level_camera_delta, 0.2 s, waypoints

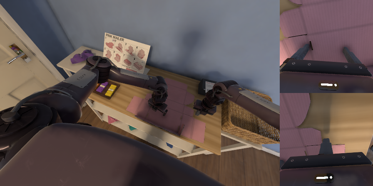R 392 669 292, 1 100 0, 91 -1 -42, 0. L 122 685 331, 9 99 11, 78 0 -62, 109. Base. Camera 701, 0 82 57, 100 0 0

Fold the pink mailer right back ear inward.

R500502502500498500501 L500516498500501500501 B500500500
